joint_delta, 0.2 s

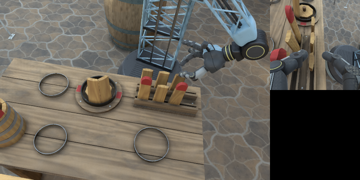R joints -4 65 56 106 107 -98 80, 554 251 983, 10 -71 -70, -97 -23 10, 34, tips 0 -30 176, 30 125 157, 0 28 178, -30 123 159. Torso joints 620. Base. Camera 1201 246 1630, -56 -18 -81, -39 92 7

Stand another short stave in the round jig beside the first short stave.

R490507496493497503505500t500500500i500500500m500500500r500502498 B500500500
